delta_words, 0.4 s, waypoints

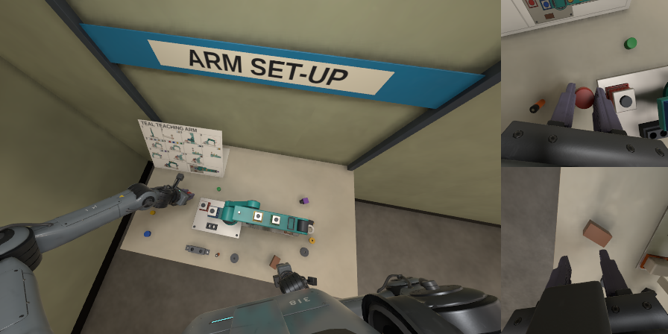R 133 830 -162, 0 100 0, -19 0 98, 45. L -313 843 180, 16 95 26, 85 1 -53, 28. Base. Camera 1705, 0 93 36, 100 0 0

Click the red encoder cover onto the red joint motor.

R right 0 L right 64 down 4 near 44 cw 8 tipright 1 close 11 B500500500
